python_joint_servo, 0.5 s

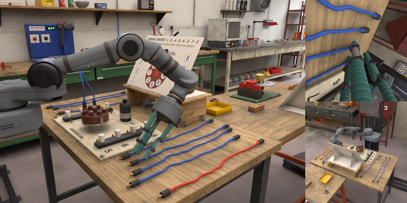R joints 39 -9 65 66 -56 108 -27, 384 -339 41, -71 -2 -71, -34 -87 36, 36. Torso joints 732. Base. Camera -46 -970 446, 58 76 -29, 79 -61 -1
arm.servo_j([0.674, -0.152, 1.140, 1.153, -0.982, 1.891, -0.472])
arm.gripper.move(0.036)
torso.move(0.732)
base.move(0.000, 0.000, 0.000)

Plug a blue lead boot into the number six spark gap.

arm.servo_j([0.697, -0.163, 1.140, 1.242, -0.935, 1.780, -0.396])
arm.gripper.move(0.000)
